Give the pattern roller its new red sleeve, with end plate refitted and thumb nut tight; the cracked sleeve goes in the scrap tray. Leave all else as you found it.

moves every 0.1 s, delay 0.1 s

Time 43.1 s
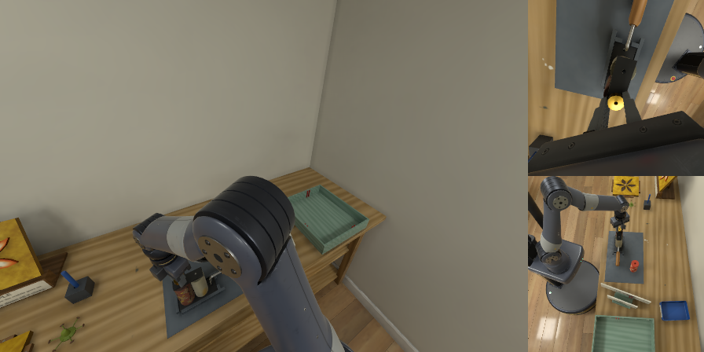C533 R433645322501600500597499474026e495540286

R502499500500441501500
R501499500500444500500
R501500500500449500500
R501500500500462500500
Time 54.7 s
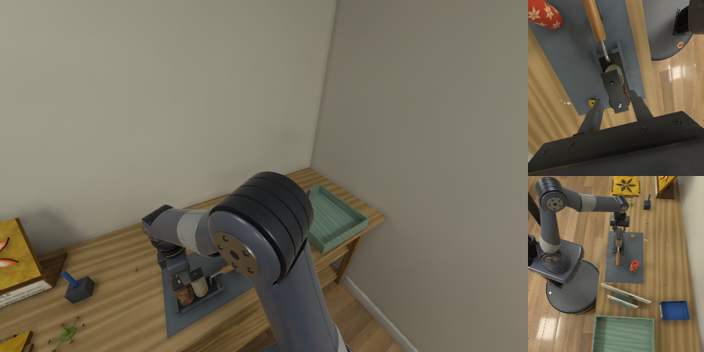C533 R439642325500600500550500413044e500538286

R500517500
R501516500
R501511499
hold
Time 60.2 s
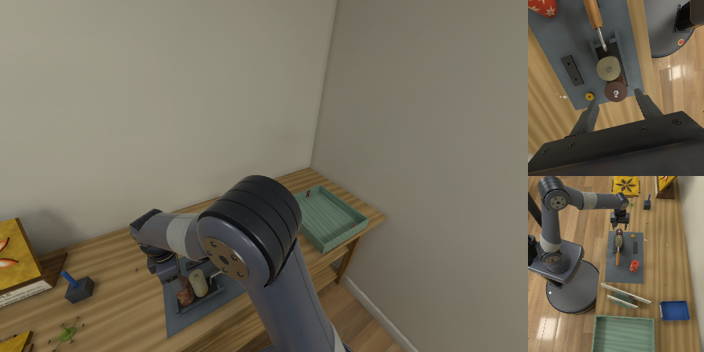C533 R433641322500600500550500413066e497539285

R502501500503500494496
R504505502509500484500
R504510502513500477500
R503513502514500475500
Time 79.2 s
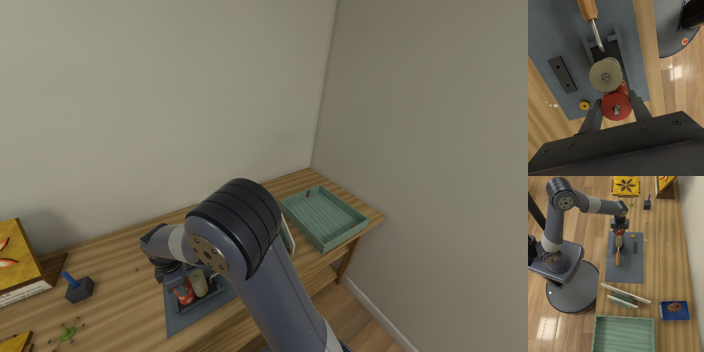C533 R433655322500600500550500413047e491542289

hold
hold
R501501500500500500520
hold
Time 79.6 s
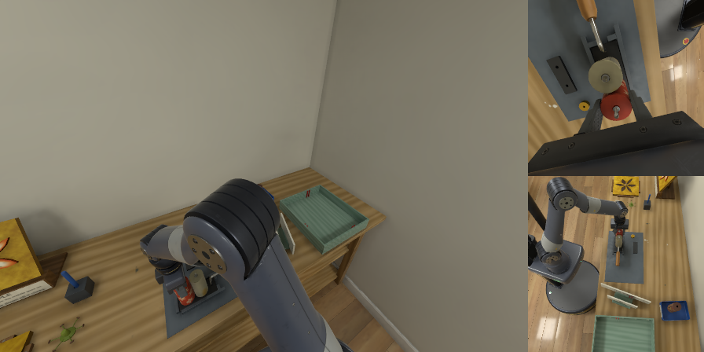C533 R433655322500600500550500413053e491543289

hold
hold
R501497499
R501485499
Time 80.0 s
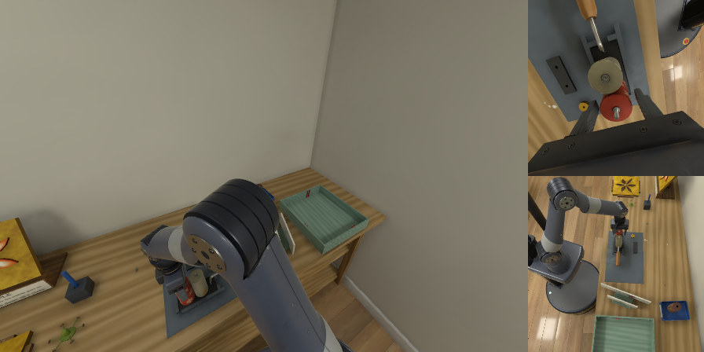C533 R433655322500600500550500413067e491542289

R501471501500500500484
R501464511
R500466522
R498478538
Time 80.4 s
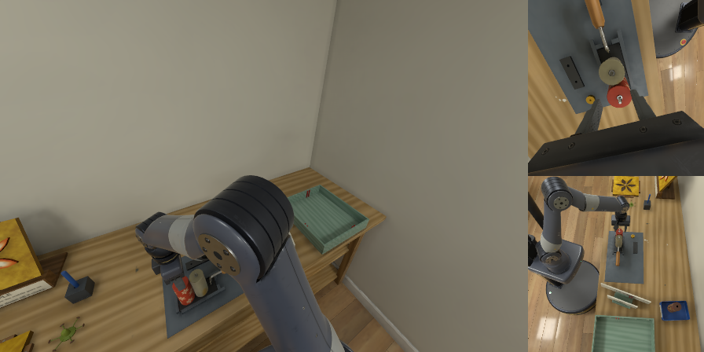C533 R433641327500600500550500413051e496540288

R497494550
R498506554
R498514551
R499529539
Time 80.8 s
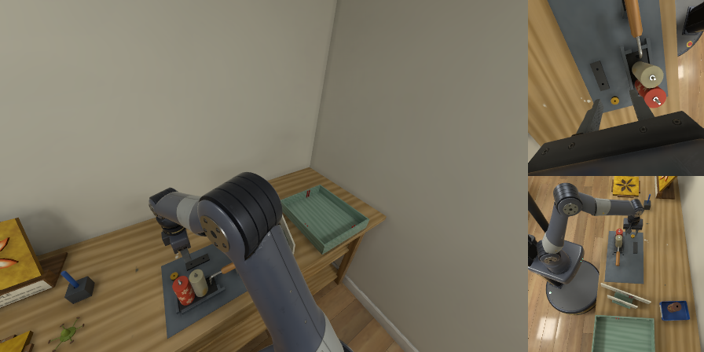C533 R431643349500600500550500413051e490547300

R500544525
R500548511
R501544503
R501535500
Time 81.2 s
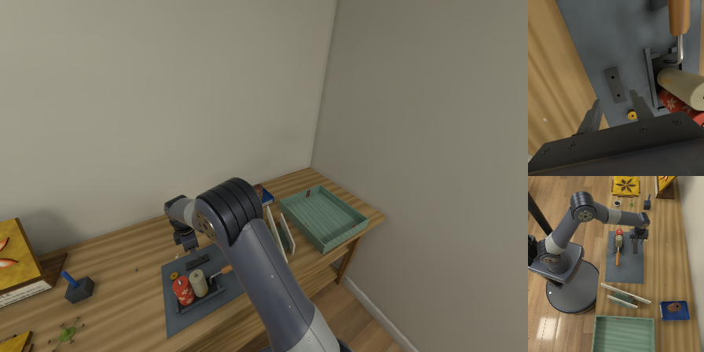C533 R431662356500600500550500414051e483556308

R501523499
R501511499
R501503499
hold
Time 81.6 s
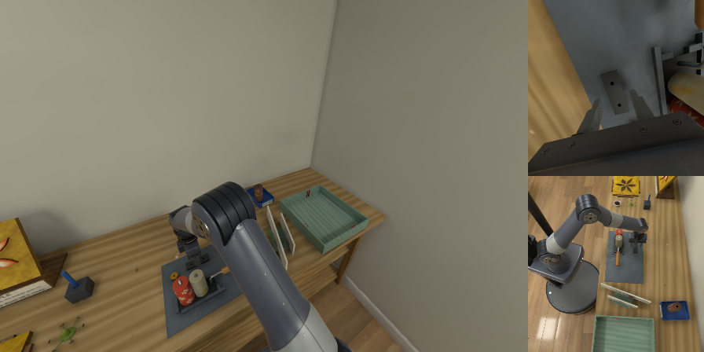C533 R431669356500600500550500413051e481558310

hold
R501506500500500500494
R501514500
R501516500
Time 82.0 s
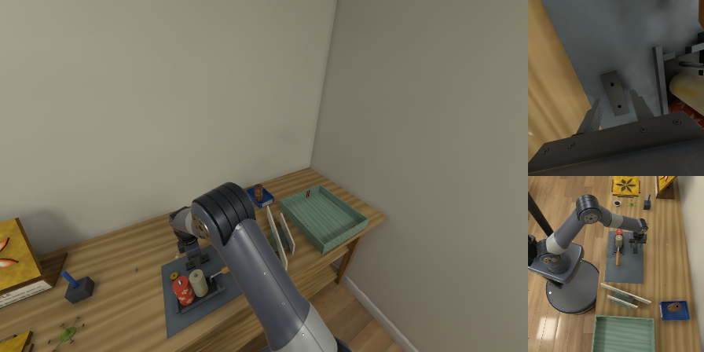C533 R431672356500600500550500413045e480560311

R501511499
R501506499
hold
hold
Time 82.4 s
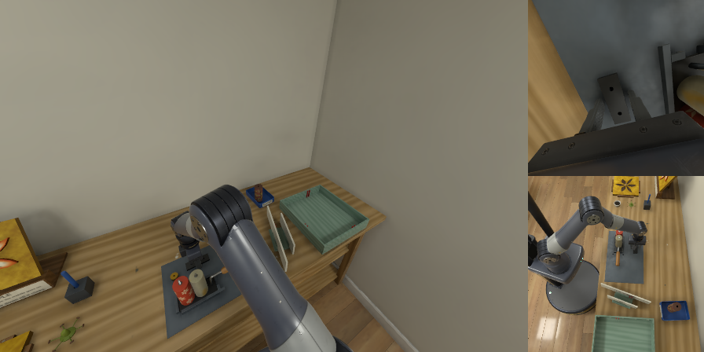C533 R431675356500600500550500413045e479561312

R501499500500500500476
hold
hold
R501499499
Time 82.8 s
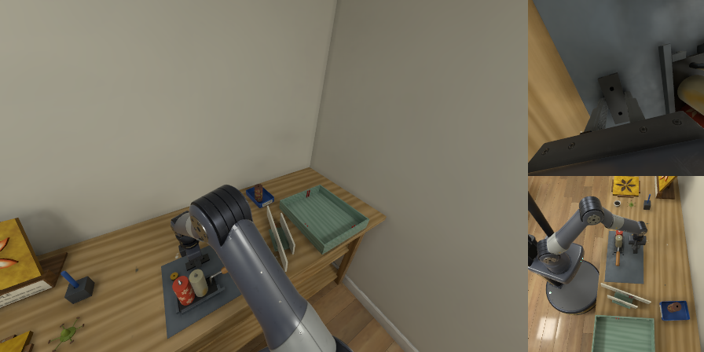C533 R431675356500600500550500413031e479561312

hold
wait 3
R501487500
R501473500
R501460499
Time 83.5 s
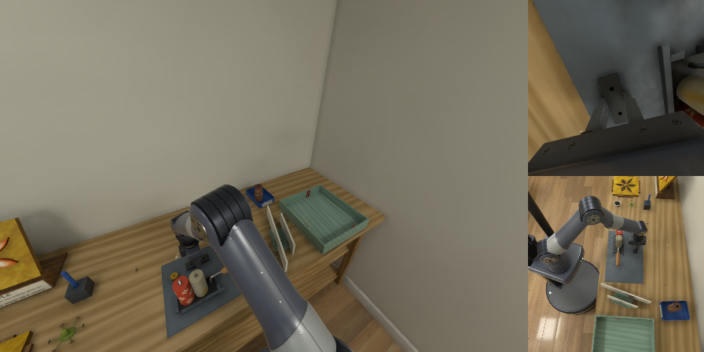C533 R431670356500600500550500413031e480559311

R501454499
R502450497
R503451492
R505457480
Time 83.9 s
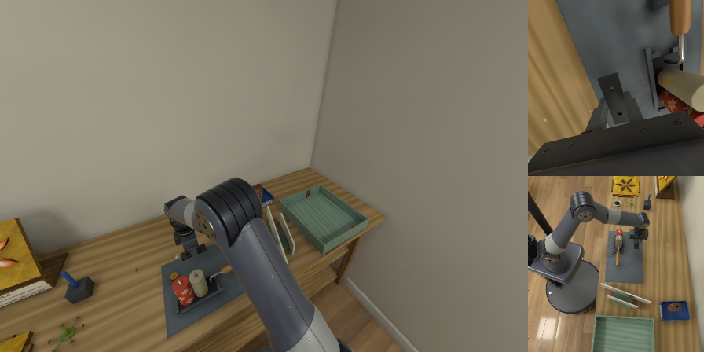C533 R431650355500600500550500413031e487550304

R508466468
R511480458
R512491454
R511498457
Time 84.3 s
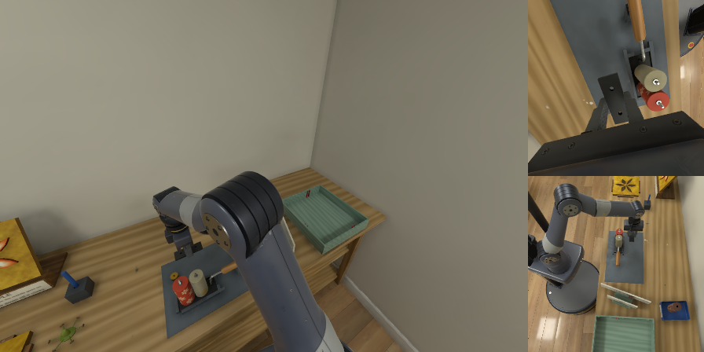C533 R435640338500600501550500413031e495541293

R509500462
R507503473
R505504482
R503503492
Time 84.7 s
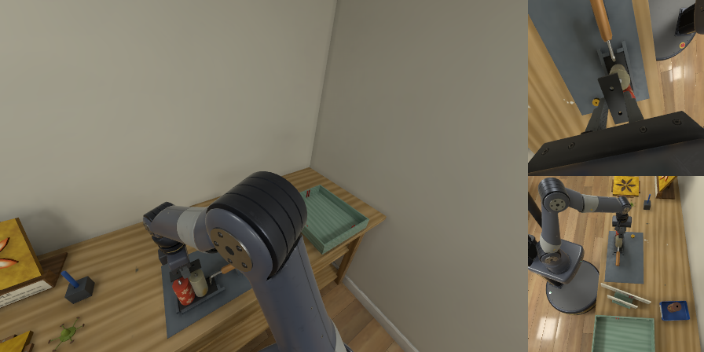C533 R438641325500600500550500413031e499538286

R502500498
hold
hold
R501503500
R501506500
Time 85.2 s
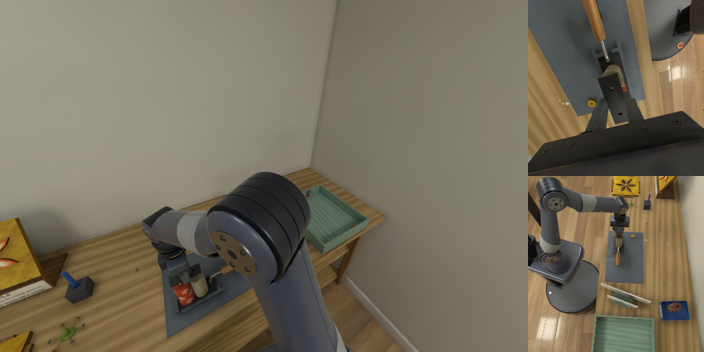C533 R438642325500600500550500413031e499538286

R502507500
R502506500
R501507500
R501507500
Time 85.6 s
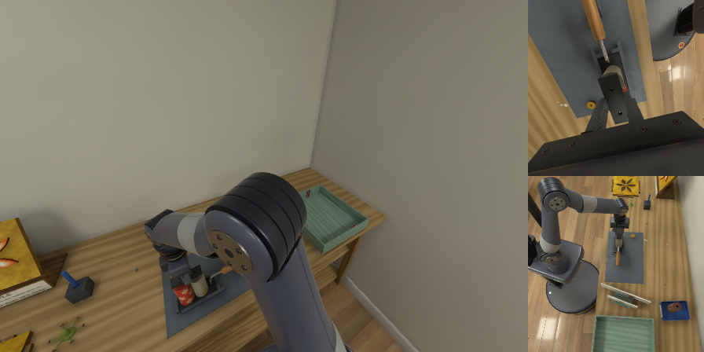C533 R438645325500600500550500413031e498539287

R501506500
R501504500
R501503500
R501502500
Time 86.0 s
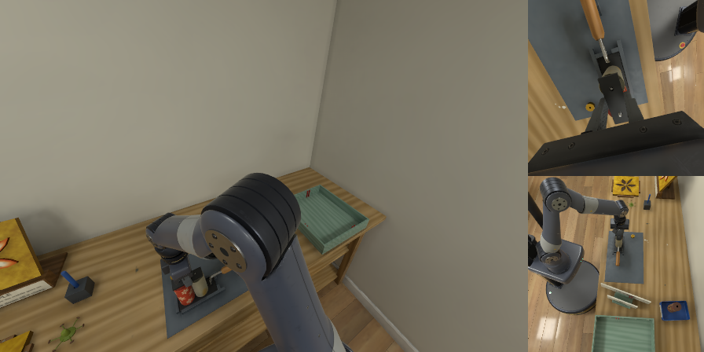C533 R438647325500600500550500413031e497539287

R501501500
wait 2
R501501500500500501515
hold
R501500500500500500500
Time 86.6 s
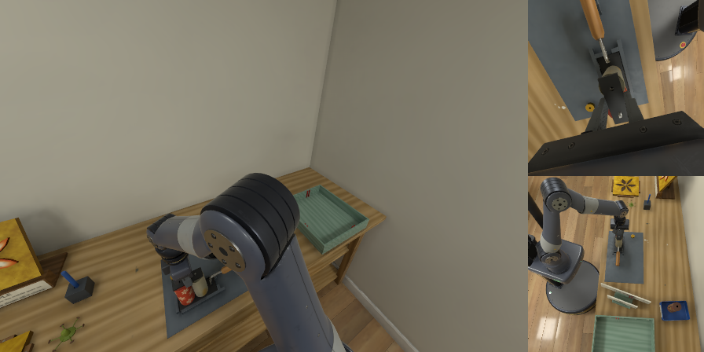C533 R438648325500600500550500413039e497539288

hold
R501492499500499500500
R500478500500496500500
R490474507500483500500
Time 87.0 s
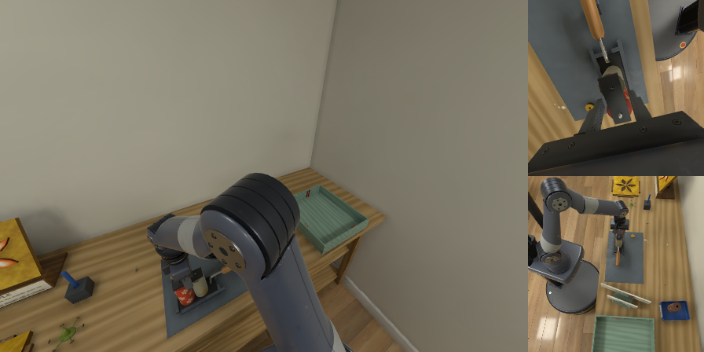C533 R438646325500600500551500414046e498538286

R472484518500463500500
R459497526500449500503
R454506529500444500500
R460519525500444500500
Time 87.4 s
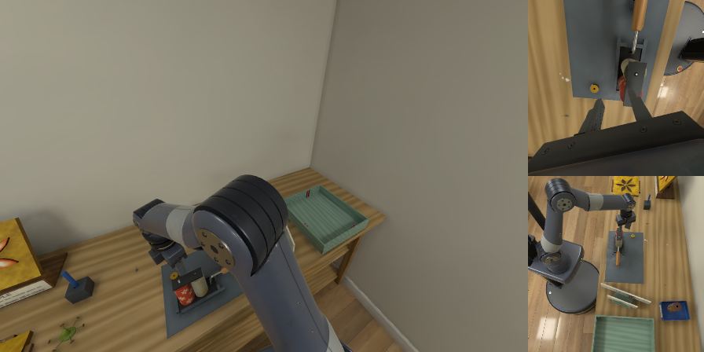C533 R422641335500600500594499465049e487546293

R472535518500444501500
R484544510500449501500
R494546504500457501500
R499540500501470501500
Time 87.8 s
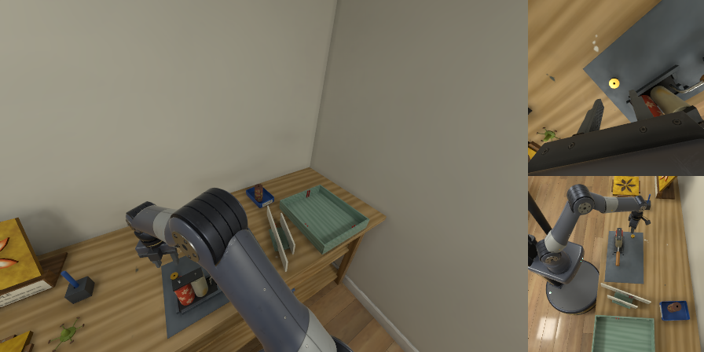C533 R413656340501600499595499532049e475557301

R502528499
R502517499500497501500
R501506500
hold
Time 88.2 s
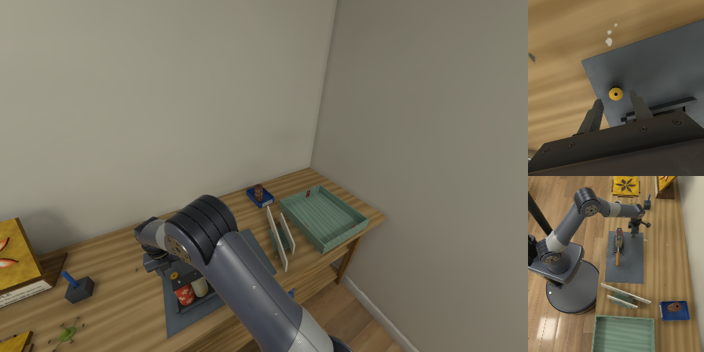C533 R413667340500600499587500549049e473560303

hold
R501508500500500500491
R501517500
R501518500
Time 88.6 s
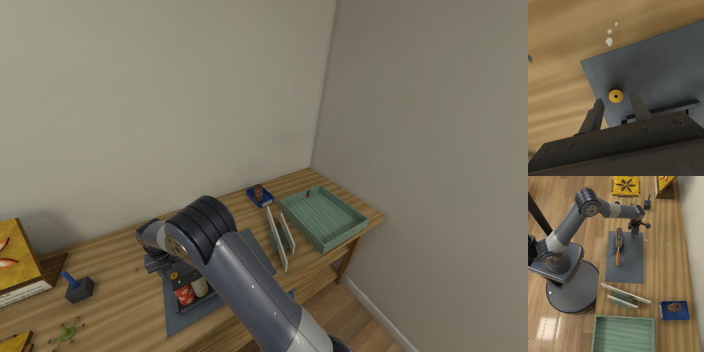C533 R414672340500600499587500549040e472562303

R501513499501501500500
R501507499
R501502499500500500500
hold
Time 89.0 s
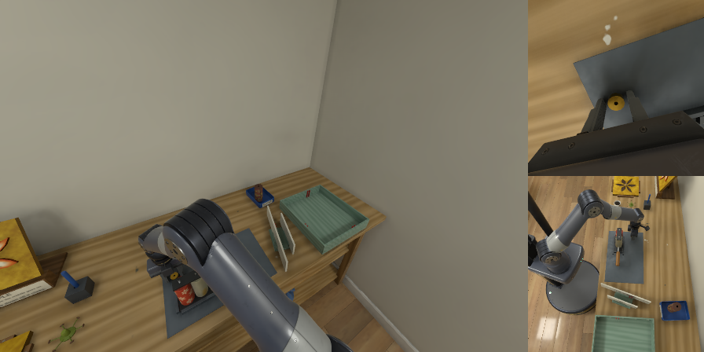C533 R413675340500600500587500549040e470564304

R501499500500500500474
hold
hold
hold
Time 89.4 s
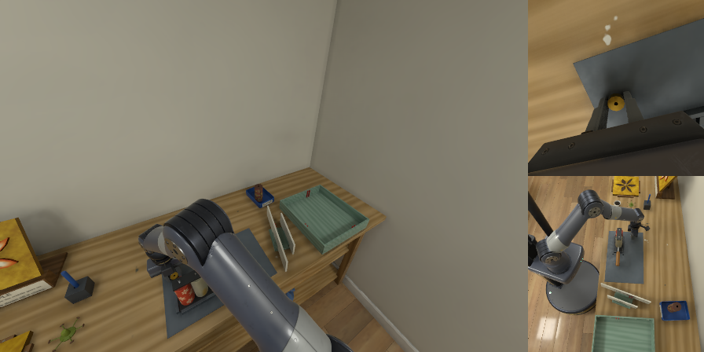C533 R413675340500600500587500549027e470564304

hold
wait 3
R501485500
R501470499500499500500
R501456499500495501500
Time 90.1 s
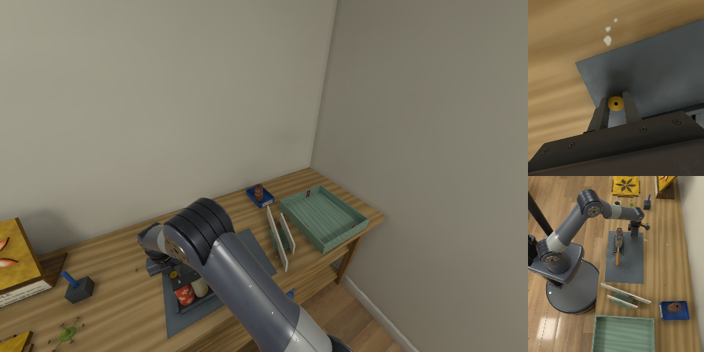C534 R414671339500600500587500549026e472563301

R502449499500491500500
R505445496500489500500
R510449491500489500500
R521461480500489500500
